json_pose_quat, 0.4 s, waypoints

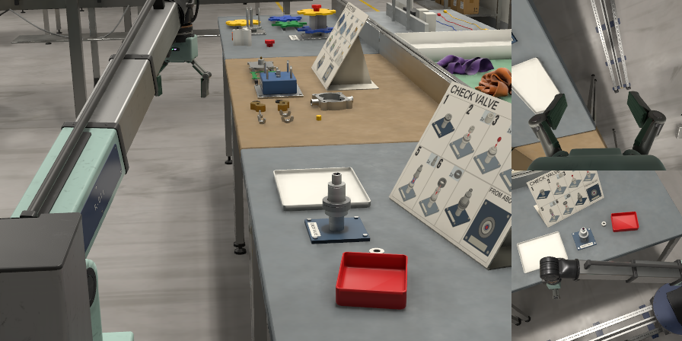R 853 -195 252, 0 0 -100, 27 96 0, 96. Base. Camera -1020 -263 673, 95 -5 -31, -6 -100 -2
{"arm": {"position": [0.853, -0.195, 0.252], "rotation": [0.001, 0.136, 0.991, 0.001], "gripper": 0.096}, "base": [0.000, 0.000, 0.000]}

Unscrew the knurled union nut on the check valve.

{"arm": {"position": [0.760, -0.325, 0.226], "rotation": [-0.001, 0.371, 0.929, 0.000]}}
